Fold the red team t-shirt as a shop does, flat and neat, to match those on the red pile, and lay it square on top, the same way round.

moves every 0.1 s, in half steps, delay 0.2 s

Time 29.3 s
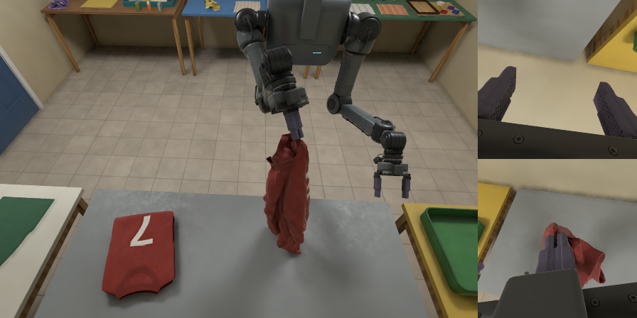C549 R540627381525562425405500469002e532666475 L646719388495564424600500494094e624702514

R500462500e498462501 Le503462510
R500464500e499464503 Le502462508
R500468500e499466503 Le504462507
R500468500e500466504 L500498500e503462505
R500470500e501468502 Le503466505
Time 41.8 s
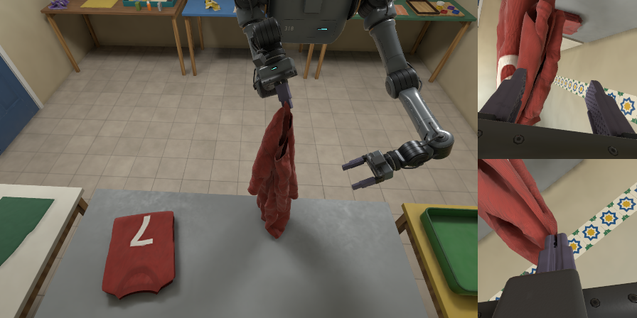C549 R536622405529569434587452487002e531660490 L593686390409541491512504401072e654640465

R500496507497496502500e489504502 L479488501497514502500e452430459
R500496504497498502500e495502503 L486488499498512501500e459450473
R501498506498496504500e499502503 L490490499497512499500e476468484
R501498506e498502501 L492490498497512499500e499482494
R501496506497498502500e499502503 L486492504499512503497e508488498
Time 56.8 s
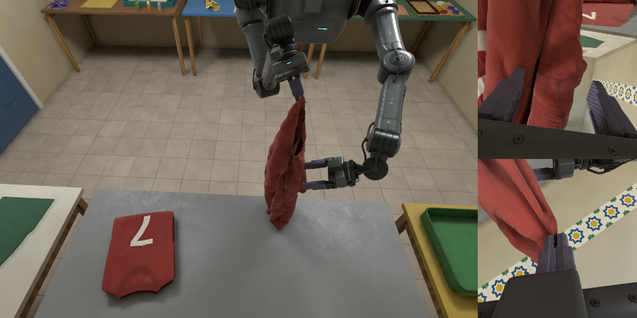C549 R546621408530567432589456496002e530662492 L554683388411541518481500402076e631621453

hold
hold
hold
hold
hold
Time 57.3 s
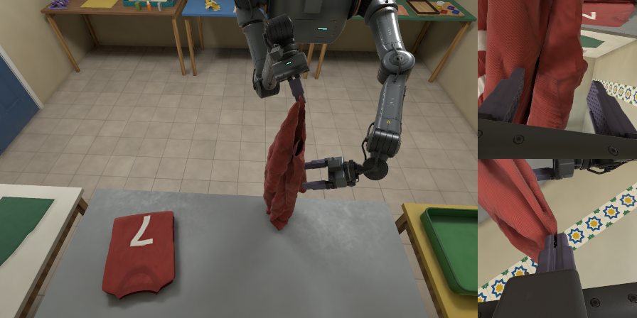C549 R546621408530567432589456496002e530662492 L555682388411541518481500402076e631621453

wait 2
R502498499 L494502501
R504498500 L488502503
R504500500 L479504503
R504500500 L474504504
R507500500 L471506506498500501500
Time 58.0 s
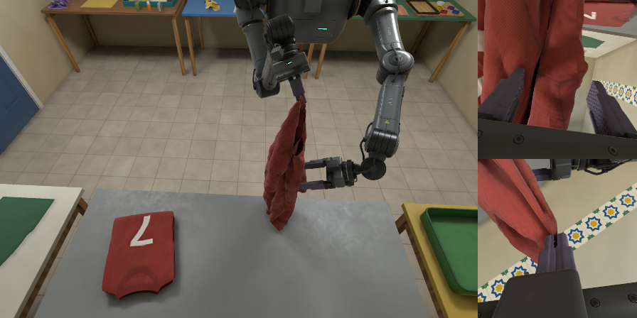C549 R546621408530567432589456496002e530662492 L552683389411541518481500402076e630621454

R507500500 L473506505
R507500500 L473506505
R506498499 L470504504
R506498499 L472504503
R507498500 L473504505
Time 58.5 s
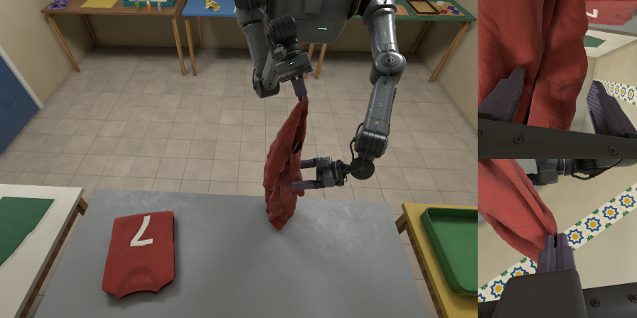C549 R548621408530567432590456496002e530662492 L544685390410541517481500402076e624623454

R505500501 L479504503
R504500500 L483502503
L491502501
hold
hold
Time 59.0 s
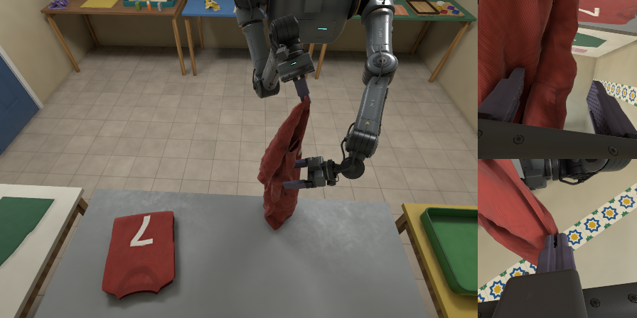C549 R549621408530567432590456496002e530662492 L539685391410541517481500402076e619624455

hold
hold
hold
hold
hold
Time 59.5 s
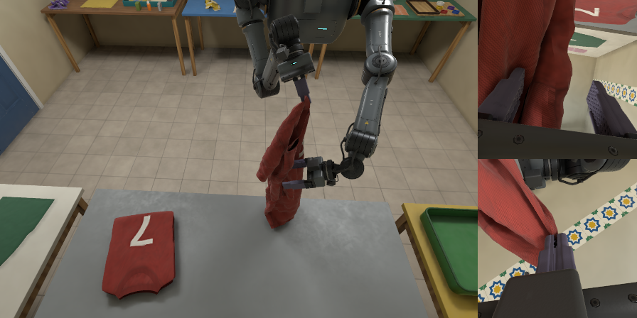C549 R549621408530567432590456496002e530662492 L539685391410541517481500402076e619624455

hold
hold
hold
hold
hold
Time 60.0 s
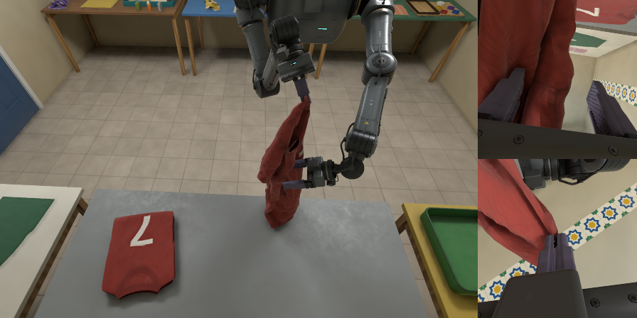C549 R549621408530567432589456496002e530662492 L539685391410541517481500402076e619624455

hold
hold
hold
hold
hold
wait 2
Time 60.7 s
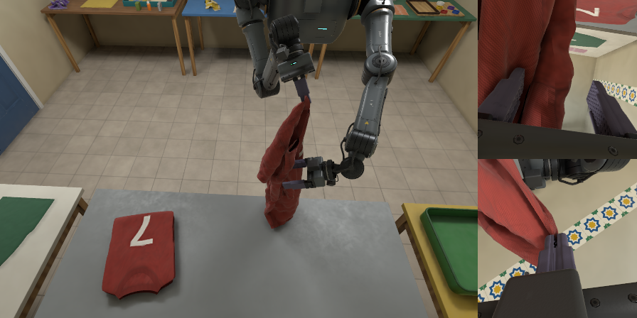C549 R549621408530567432589456496002e530662492 L539685391410541517481500402076e619624455

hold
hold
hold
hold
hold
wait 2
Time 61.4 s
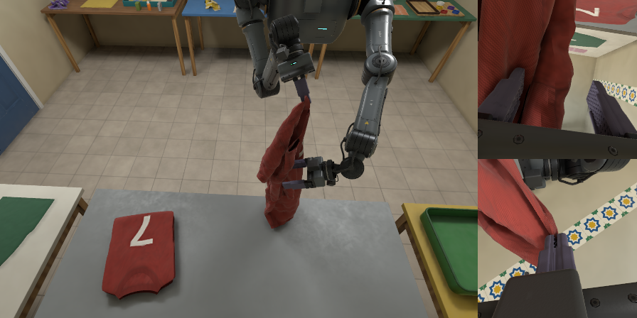C549 R549621408530567432590456496002e530662492 L539685391410541517481500402076e619624455

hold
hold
R503496501499498503500 L513498499
R505492501498496504500 L531494498500500500503
R512488500498496504500 L550490498
R514486501499494505500 L560488499500502500504
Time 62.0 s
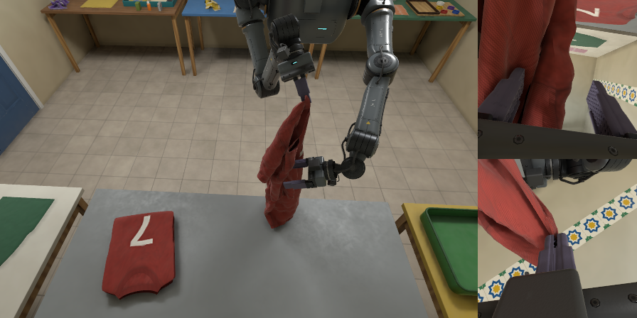C549 R550620408530567432590457498002e530661492 L542685391410541517481500402076e623623455

R517486501497494507500 L567488500
R517486501496494505500 L566490501501502502506
R519488500497494507500 L566490501
R520488502497494507500 L566490501500502500500
R522490501497494507500 L566488501500504500500
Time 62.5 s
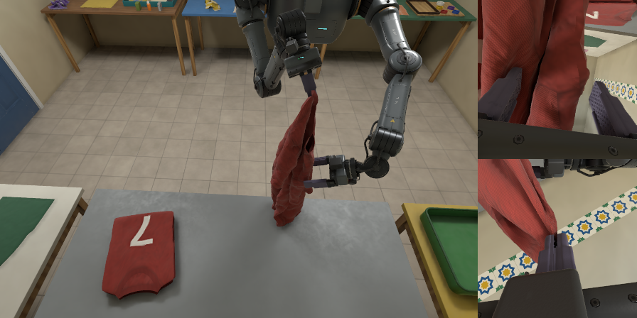C549 R555617408530567432592462504002e530659489 L560682391410540518480500402082e640620453

R522494501497494507500 L565490503
R522496501497492507500 L565492503500502500500
R525498504495490508500 L565492503500504500503
R527500503494490510500 L565490503
R527500503494490510500 L565490503500504500500
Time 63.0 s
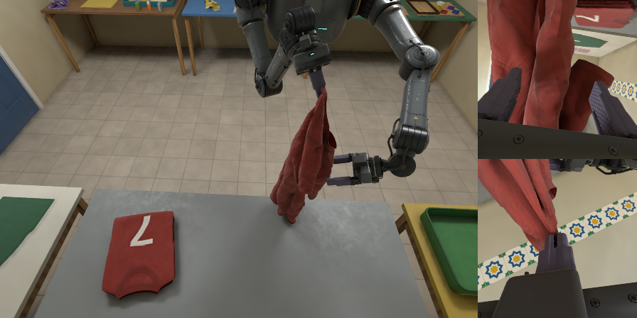C549 R561615409530567432594469511002e532658488 L578679391411540521477500403082e651616454

R528500504496490509500 L566492505502506499500
R530500503496488509500 L566490505500506500500
R533498504494488510500 L566490505500504500500
R534498506494490510500 L566492505500504500500
R533500504494490510500 L564492506500506500500
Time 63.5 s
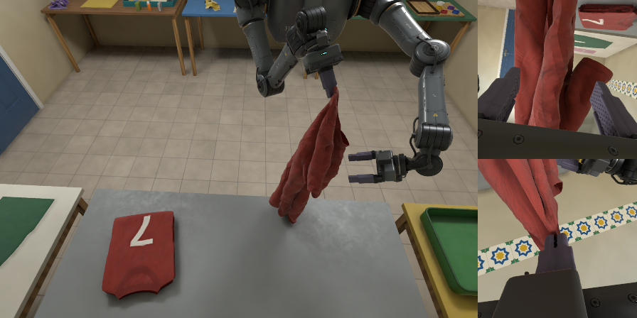C549 R569615409531567432595479522002e533657488 L597677392412540524473500404085e658613455

R535500505494490510500 L565492508
R538498505494490510500 L565494508500504500500
R538498505494488510500 L565494508500506500500
R540500504494488510500 L563492509
R540500504496490509500e499492491 L563492509500504500500
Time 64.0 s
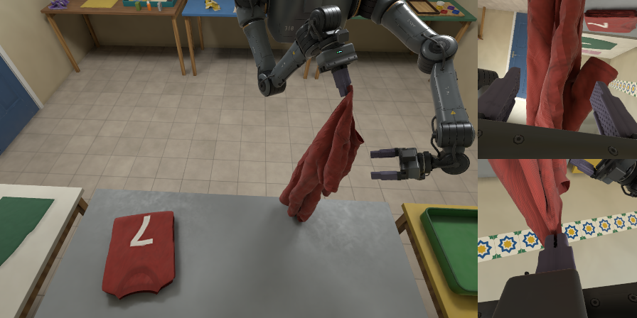C549 R579615411530567432594490533002e535655487 L615675394413540529469500405085e662610457

R534500506495492508500e499492491 L552494509500504500500
R523500503497494507500 L535496505
R511500503 L518498503500502500500
R503498501
hold
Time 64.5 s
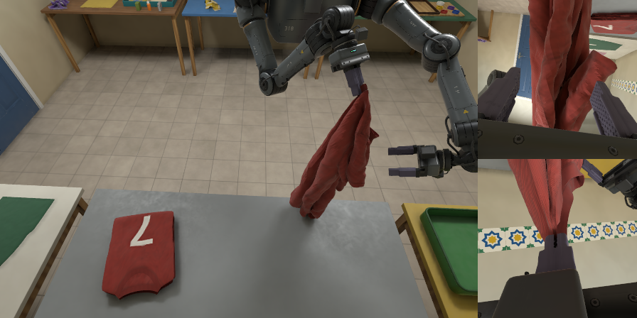C549 R587616412530567432592497539002e535654486 L627673396414541531466500406085e665610458

hold
hold
hold
hold
hold
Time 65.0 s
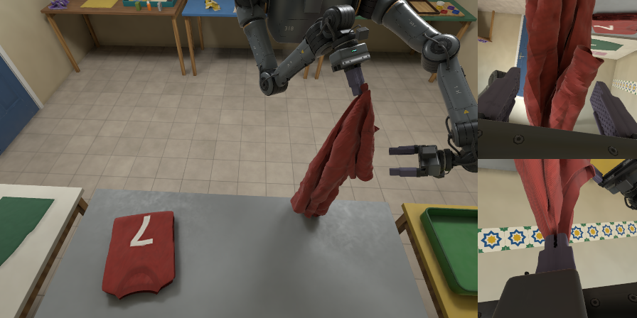C549 R587616412530567432592497539002e535654486 L627673396414541531466500406085e665610457

hold
hold
hold
hold
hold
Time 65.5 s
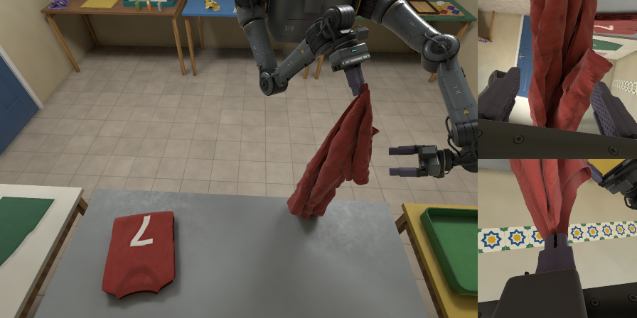C549 R587616412530567432592497539002e535654486 L627673396414541531466500406085e665610457

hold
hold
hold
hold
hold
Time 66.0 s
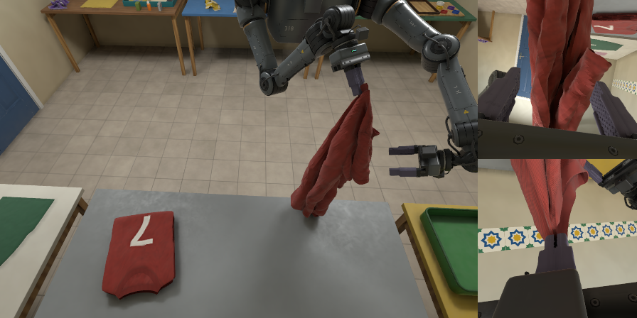C549 R587616412530567432592497539002e535654486 L627673396414541531466500406085e665610457

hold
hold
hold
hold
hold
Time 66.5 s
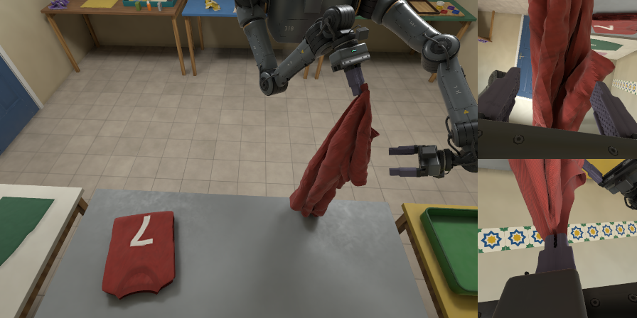C549 R587616412530567432592497539002e535654486 L627673396414541531466500406085e665610457

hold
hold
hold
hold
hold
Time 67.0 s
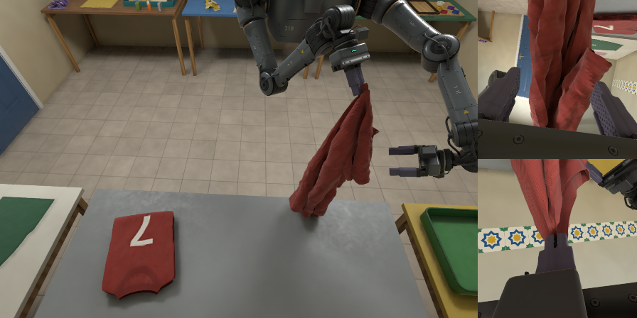C549 R587616412530567432592497539002e535654486 L627673396414541531466500406085e665610457

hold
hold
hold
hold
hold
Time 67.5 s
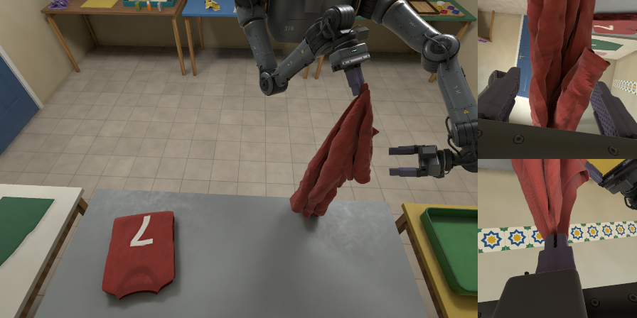C549 R587616412530567432592497539002e535654486 L627673396414541531466500406085e665610457

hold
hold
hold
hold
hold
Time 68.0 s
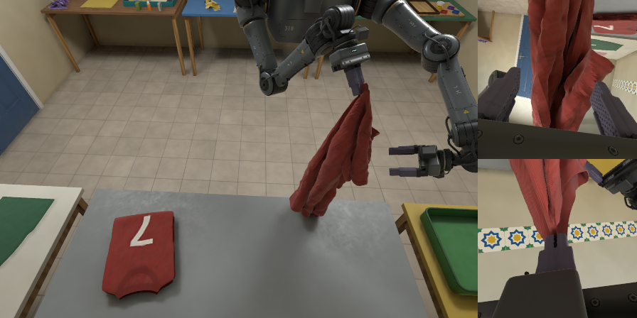C549 R587616412530567432592497539002e535654486 L627673396414541531466500406085e665610457

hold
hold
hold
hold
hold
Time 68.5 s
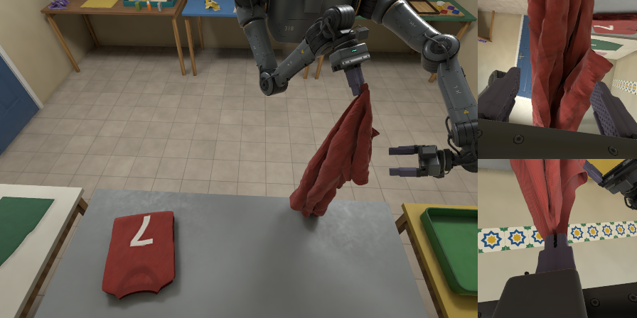C549 R587616412530567432592497539002e535654486 L627673396414541531466500406085e665610457

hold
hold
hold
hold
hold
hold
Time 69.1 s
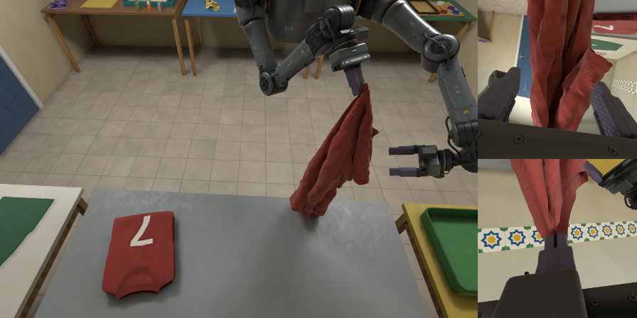C549 R587616412530567432592497539002e535654486 L627673396414541531466500406085e665610457

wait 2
L499504505501492502500
L497506514501486502500
L496506525501480502500
L492506530501474502500
L493506535501472502500
L493506532501472502500
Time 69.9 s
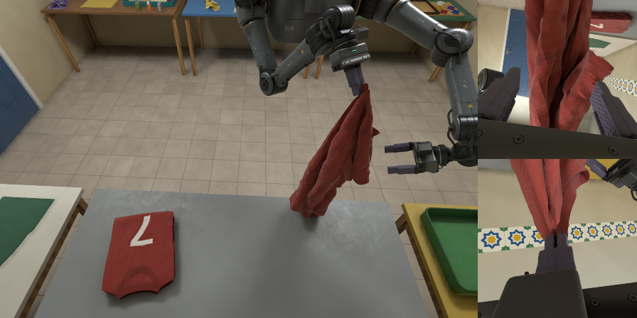C549 R587616411530567432592497539002e535654486 L626675401410539518481500402085e681608466

L495506531498470501500
L495504531498470501500
L498504524501476502500
L498502515501484502500
R500498500498500501500 L498500508499492503500
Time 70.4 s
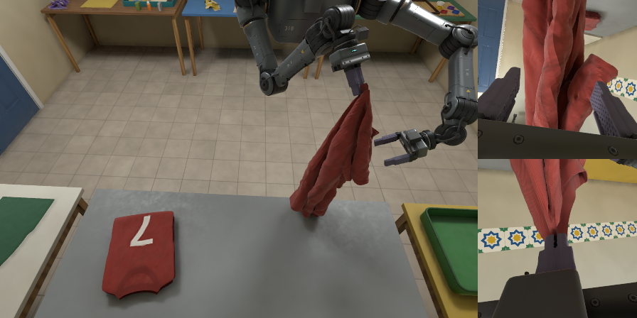C549 R587616412530567432592497539002e535654486 L624676409408538494507500400085e700615487

hold
L500502500500500500500
hold
L500500500
hold
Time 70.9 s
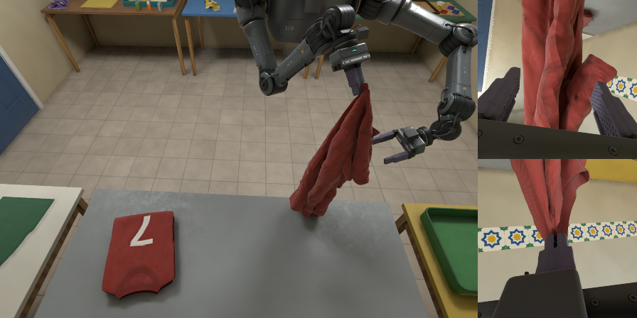C549 R587615412530567432592498539002e535654485 L624676410408537490511500401085e702616490

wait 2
L500500500500500500496
L494502501500498500500
L487504505500496500489
R500500500 L481506507500492500500
L475508505500490500483
L473510505500490500500
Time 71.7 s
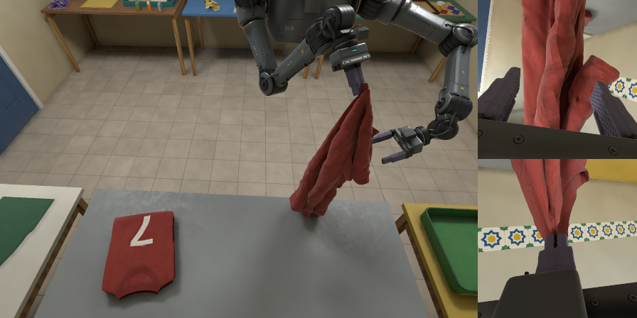C549 R587615412530567432592498539002e535654485 L621677411408537487514500401074e703616491

L472510503500490500500
L472510500
L472510500500498500500
L470508497
L472510496500498500497
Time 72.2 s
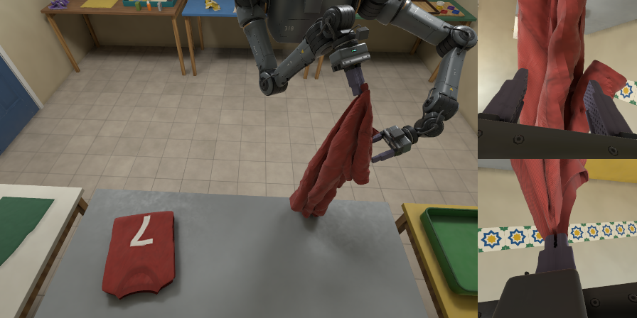C549 R587616412530567432592498539002e535654485 L613680412409538481520500402068e702619492

L473510493500498500497
L473508493
L479506492
L484506493
hold
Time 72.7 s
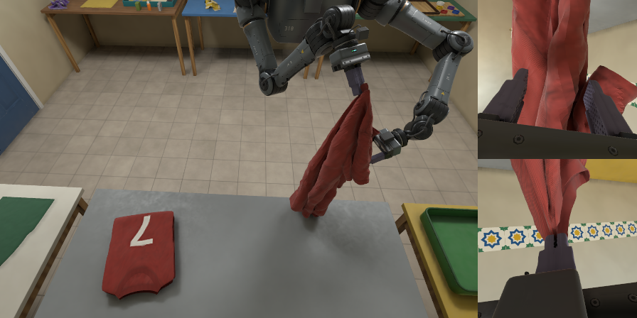C549 R587616412530567432592498539002e535654485 L606682410409537480521500402065e699623489

L497500499
hold
hold
L500500500
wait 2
L500500500500500500460
L500500500500500500460
L500500500500500500460
hold
L500500500500500500460
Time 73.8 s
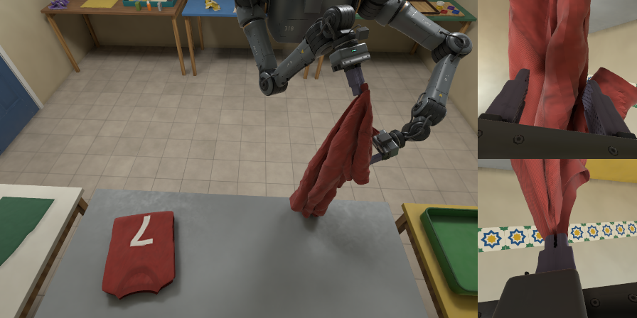C549 R587616412530567432592498539002e535654485 L605683410409538480521500402065e699623488

L500500500500500500460
L500500500500500500468
hold
hold
hold
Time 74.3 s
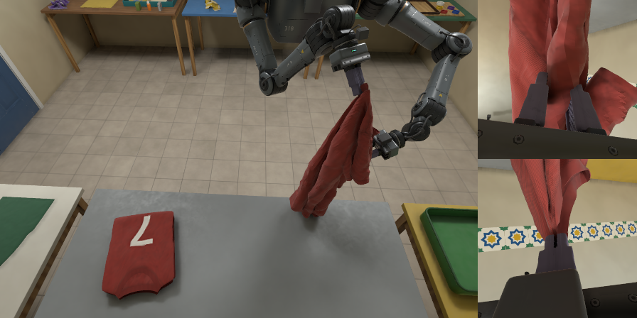C549 R587616412530567432592498539002e535654485 L605683410409538480521500402025e699623488

hold
hold
hold
hold
hold
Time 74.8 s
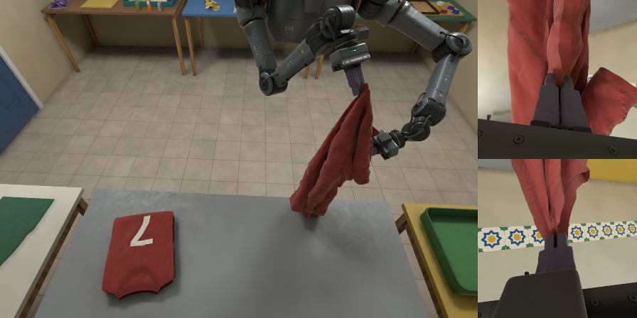C549 R587616412530567432592498539002e535654485 L605683410409538480521500402006e699623488

hold
hold
hold
hold
hold
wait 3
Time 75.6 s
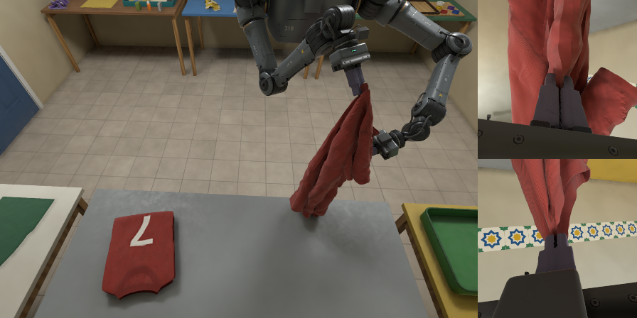C549 R587616412530567432592498539002e535654485 L605683410409538480521500402006e699623488

hold
R497500499501502497500 L504490495495504499500
R494500501502504496500 L510478489487508498500
R492500502503506493500 L516464484481510500500
R490500503504508491500 L521456481477512500500
R489500502504510491500 L522452478476514498500
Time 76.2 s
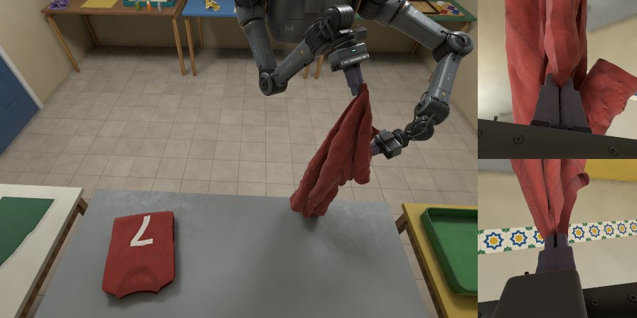C549 R586616412530567432593494536002e535654486 L607678408409536482516492402006e699621488

R489500502504510491500 L518452480476514498500
R489502502504508491500 L517452481474514499500
R490502503504508491500 L515452482474514499500
R492502502504510491500 L513450483476514498500
R491502501506510490500 L511450484476514498500
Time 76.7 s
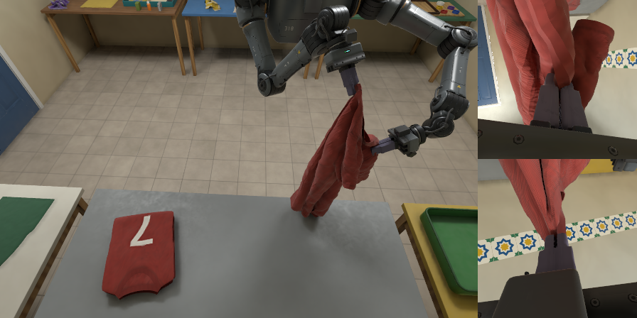C549 R583616413531567432595485527002e533655486 L612665402407533485503468405006e699615486

R491504501506508490500 L508452486474514499500
R494504501504510491500 L503452486474514499500
R494504501504510491500 L502452487474512499500
R493504500506510490500 L500450488474510499500
R494506501506512487500 L501450490474510499500
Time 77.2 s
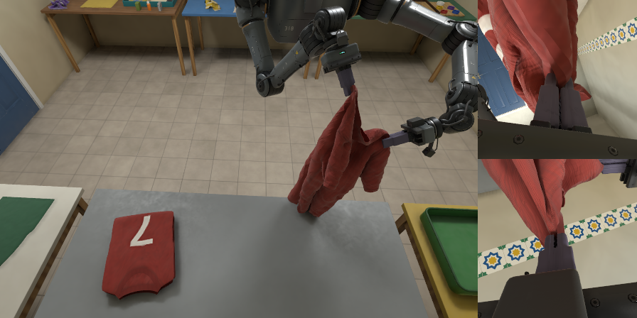C549 R581617413531567432595474518002e532657487 L614651398406531490491446417006e698609483

R494508501506514487500 L498448489472508500500
R494510501505514488500 L498448489473508502500e500480500
R495510499505512488500 L498450489473508502500e501476497
R495512499506512487500 L497450490470508501500
R496512500506512487500 L497448490470506501500
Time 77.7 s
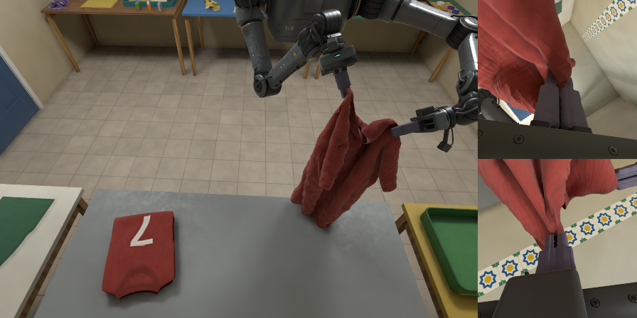C549 R579620413530567432593462504002e529658488 L614637395405528490485426434006e698603482

R496514500506512487500 L498448492472506500500
R496516500506514487500 L496448493472508500500
R496516500506514487500 L496448493473508502500
R496518500505512488500 L494446494473508502500
R496518500505512488500 L492446495472508500500
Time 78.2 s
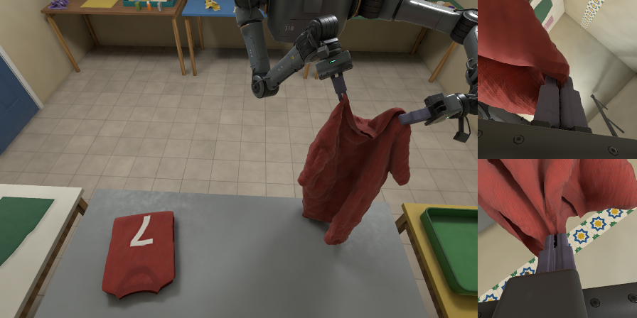C549 R578624413530567432587451490002e527661490 L613623393404524489482411458006e698599481

R496518500506512487500 L492448495472506500500
R498514501506510490500 L493460497478506502500
R500512500503508493500 L495472499485504502500
L496484498491502501500
hold
